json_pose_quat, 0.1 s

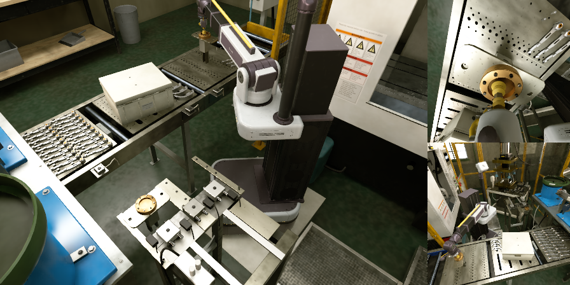R 291 -629 175, 0 0 -100, -100 6 0, 40. Camera 302 1089 928, -3 -71 -71, -100 4 0
{"arm": {"position": [0.291, -0.629, 0.175], "rotation": [0.001, -0.684, 0.729, 0.002], "gripper": 0.040}}

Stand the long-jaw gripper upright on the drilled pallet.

{"arm": {"position": [0.293, -0.631, 0.180], "rotation": [0.001, -0.684, 0.729, 0.003]}}
